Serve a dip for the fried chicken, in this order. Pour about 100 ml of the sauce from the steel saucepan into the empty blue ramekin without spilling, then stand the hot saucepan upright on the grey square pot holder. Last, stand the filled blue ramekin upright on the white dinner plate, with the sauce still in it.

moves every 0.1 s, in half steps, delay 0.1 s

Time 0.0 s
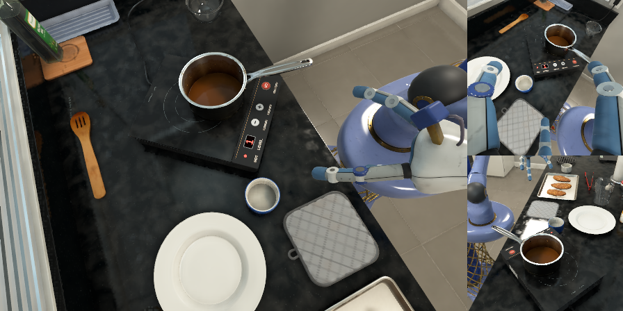C569 R539600289439566544573527562142t500418647i571541647m429541647e650595272

hold
R494500503498500500500t500506500i495497500m505497500
R485502508496498500500t500512500i490494500m510494500
R467504515490494499500t500511500i490494500m510494500
R450508525484492500500t500509499i491495499m509495499
R435510538478490500500t500506500i492496500m508496500
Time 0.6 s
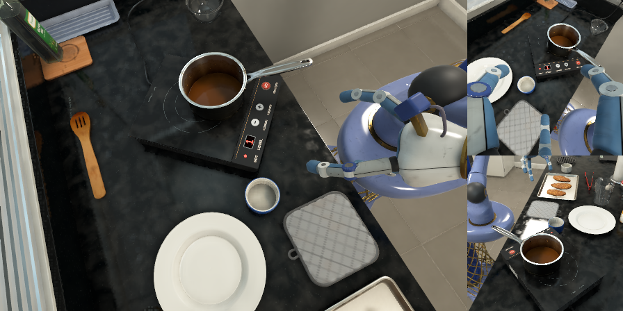C569 R535600291438568539572530563123t500430647i560535647m440535647e648593273

R422512548474488501500t500505500i496498500m504498500
R417516560470486501500t500501500
R419516572466486501500t500504501i488493500m512493500
R428516583466484501500t500498500i499499500m501499500
R439518592464484502500t500502500i500499500m500499500e444408602
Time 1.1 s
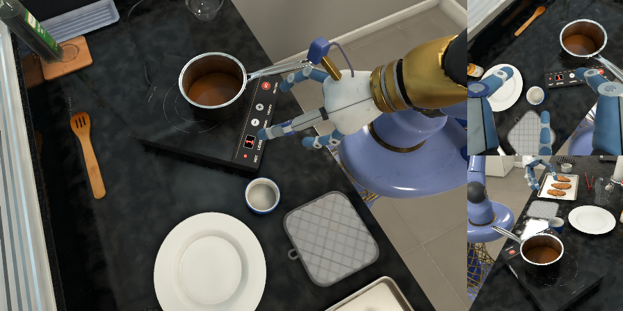C569 R515604305435575512565546560103t500436647i550529647m450529647e637572284

R454518601464484502500t500502499i505502499m495502499e443424600
R466518606464484502500e444438604
R483520610466484501500i501501500m499501500e448450602
R499520613466484501500
R519520609466486501500
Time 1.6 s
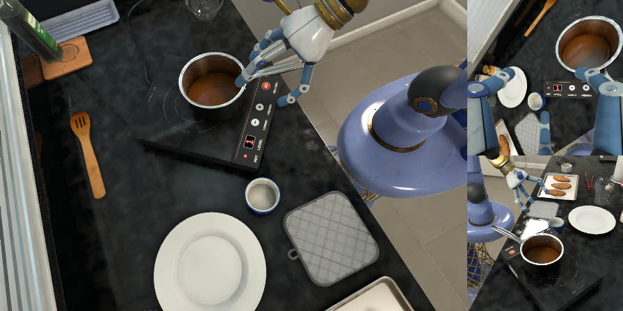C569 R506609332435573478556565551107t500438646i554531647m446531646e622552311

R532520605468486501500
R544518598468486501500
R555516593468486499500
R565518584470486499500
R568522574472486499500
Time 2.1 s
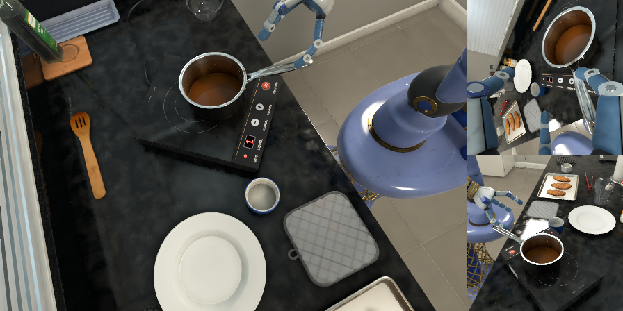C569 R518613358439561450549579536107t500438646i554531647m446531647e608547331

R558530555476488498500
R544540534480490498500
R525544514486492497500
R512544501492496497500
R501536494496498498500
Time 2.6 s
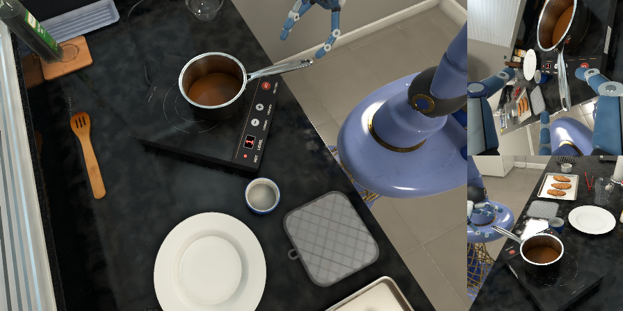C569 R529623368444550434547585525107t500438646i554531647m446531647e598548346

R495528488
R493518491
hold
hold
R500500498
R495506494
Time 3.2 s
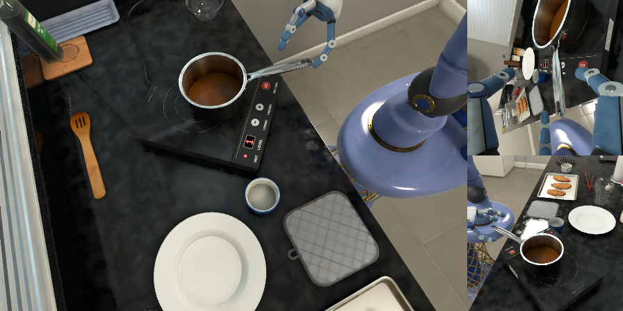C569 R529628366444550433547585524107t500438646i554531647m446531647e595549350

R489512489
R480520480
R473528472
R468536463
R464540457
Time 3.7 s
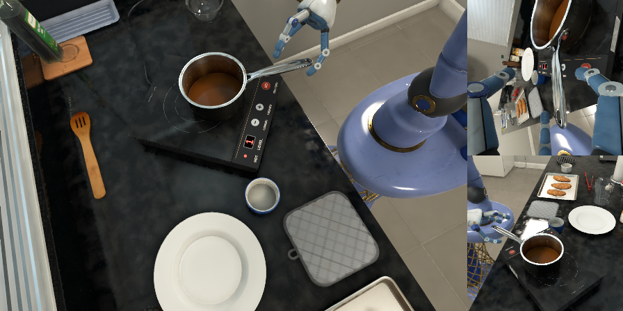C569 R525632362444550433547585524107t500438646i554531647m446531647e593550350

R466538459
R470534463502500500500
R477526472
R484520479
R489512487
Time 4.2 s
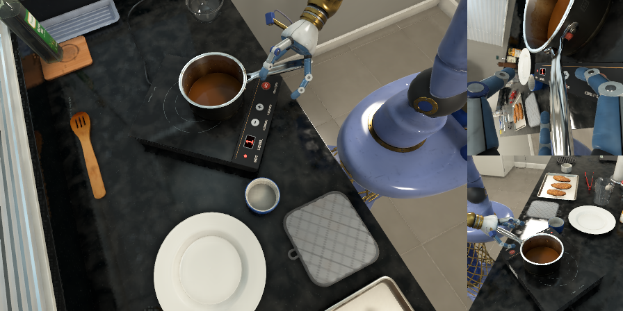C569 R516642352445550433547585525107t500438646i554531647m446531647e588551352

R493506493
R498502496
hold
hold
Rt500505502i498499501m502499501
Rt500526507i490496505m510494505
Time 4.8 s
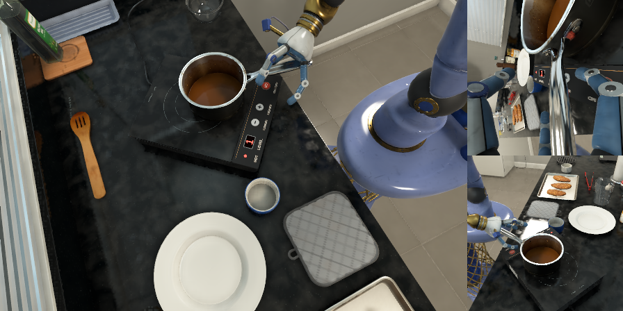C569 R514643350445550434547585525107t500438646i554531647m446531647e587551353

Rt500551505i474489509m524486509
Rt500569494i465484507m533480507
Rt500568479i469486504m529483504
Rt500546478i483492501m516490501
Rt500520487i494497500m507496500
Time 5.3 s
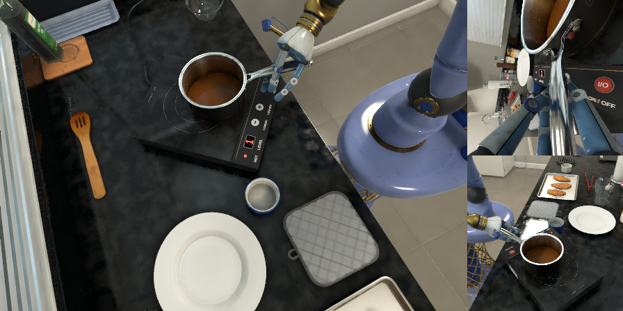C569 R514643350445550434547585525032t500519641i521517657m477512657e587551352

Rt500503498i492494498m508495498
Rt500498500i455469468m549472461
R500500500t500486503i444462407m553470399
Rt500480500i481485371m514494374
Rt500476503i504502383m491519390
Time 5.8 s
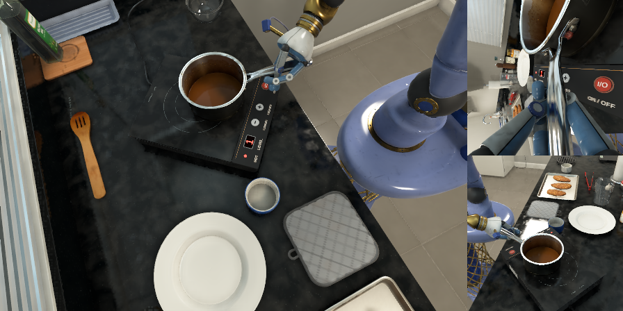C569 R514644350445550433548584524027t500528630i491495634m513477621e586551353

Rt500470512i507507394m486525409
Rt500471519i513509396m480526411
Rt500469525i521513396m474530411
Rt500475524i527517396m470530411
R500498500502500504500m467531412
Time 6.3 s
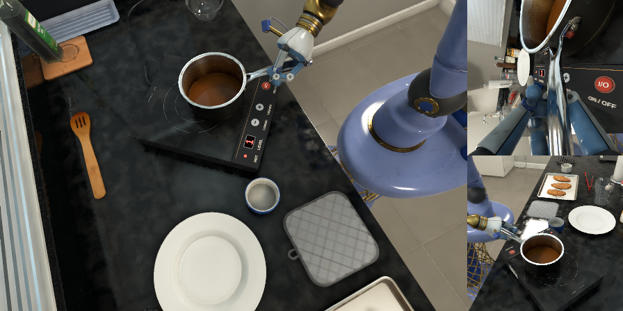C569 R514644350445550433548584524032t500532606i487494624m514477609e586551353

R502496502503498506500t500476525m469530412
R502492502505496508500i528517397m469528412
R504486502507496509500t500473529m467528413
R506474499507494511500t500473530i528518398m468527412
R506460499507494511500m467526412
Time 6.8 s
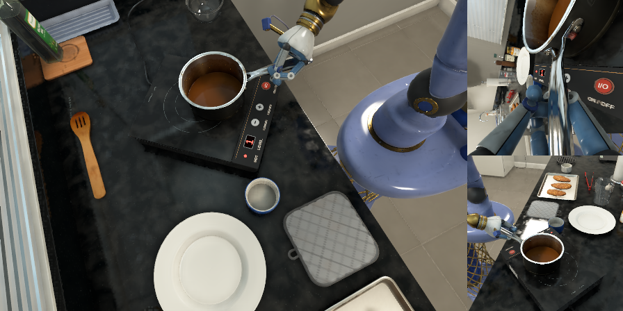C569 R515642350445551433544585528031t500531603i487495624m514478609e587551352

R502450502505496512500i528518398m465526413
R502450502t500473529m466526413
R502458502t500473530i528519399m465524413
R500468500t500473529m462525414
R500480500t500472530m463524413
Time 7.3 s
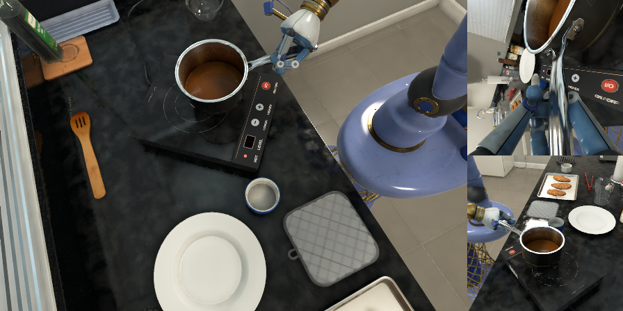C569 R515632350446552433543585532032t500532604i487495624m514478608e593549346

R502488500t500472528i528520400m463523413
Rm460523414
Rt500472529i528521400m459522415
R500496502i528521401m461522414
R500496500501498508500t500477526m460521414
